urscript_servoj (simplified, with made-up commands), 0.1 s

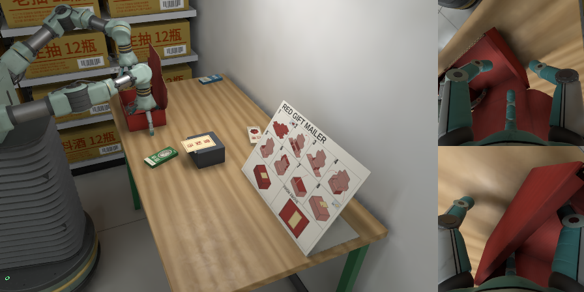R joints 94 -11 -98 32 -114 108 87, 613 58 14, -1 2 -100, -21 98 2, 138, tips 0 -75 147, 66 38 146, -68 39 146. L joints -54 142 50 84 -86 87 104, 562 282 117, 8 -5 -100, -11 99 -6, 72, tips 0 44 147, 38 -22 146, -38 -22 146. Torso joints 223. Base. Camera 680 -1291 828, 15 80 -58, 98 -18 0
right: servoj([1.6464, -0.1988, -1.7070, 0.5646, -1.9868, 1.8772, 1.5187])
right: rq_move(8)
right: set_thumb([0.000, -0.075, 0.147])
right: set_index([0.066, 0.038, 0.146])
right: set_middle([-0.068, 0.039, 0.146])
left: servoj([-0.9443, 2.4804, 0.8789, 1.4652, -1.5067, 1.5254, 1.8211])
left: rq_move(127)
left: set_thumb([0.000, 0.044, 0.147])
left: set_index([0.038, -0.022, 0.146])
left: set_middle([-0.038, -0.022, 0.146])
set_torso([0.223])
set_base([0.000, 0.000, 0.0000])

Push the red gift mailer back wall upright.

right: servoj([1.6220, -0.2153, -1.7268, 0.5486, -2.0085, 1.8530, 1.5268])
right: rq_move(36)
right: set_thumb([0.000, -0.072, 0.148])
right: set_index([0.042, 0.022, 0.151])
right: set_middle([-0.064, 0.037, 0.148])
left: servoj([-0.9297, 2.3519, 0.9273, 1.5084, -1.5191, 1.4270, 1.6616])
left: rq_move(120)
left: set_thumb([0.000, 0.046, 0.147])
left: set_index([0.040, -0.023, 0.146])
left: set_middle([-0.039, -0.022, 0.146])
set_base([0.000, 0.000, -0.0001])
